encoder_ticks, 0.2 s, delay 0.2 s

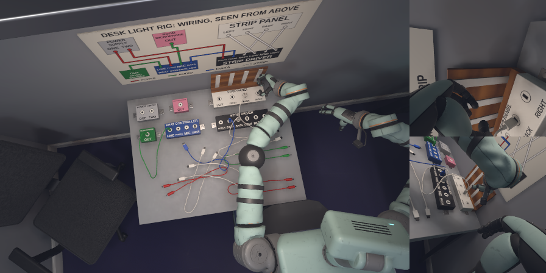R joints 72 69 -33 120 106 -94 58, 510 -170 181, -1 1 -100, 82 57 0, 81, tips 13 -10 103, 18 89 104, 3 90 105. L joints 102 16 -71 46 71 -110 73, 704 73 115, -2 61 -79, -100 -1 1, 13, tips 14 -21 91, 14 -58 92, 5 -36 62. Torso joints 161. Base. Camera 353 335 1150, 17 -1 -99, -14 -99 -2
2863,2831,1670,3413,3251,979,2707,81,13,-10,103,18,89,104,3,90,105,3203,2226,1243,2567,2857,798,2884,13,14,-21,91,14,-58,92,5,-36,62,161,0,0,2048

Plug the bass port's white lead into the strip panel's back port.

2844,2831,1676,3412,3236,993,2687,81,13,-10,103,18,89,104,3,90,105,3197,2220,1234,2559,2835,825,2877,14,14,-21,91,14,-58,92,5,-37,62,161,0,0,2048
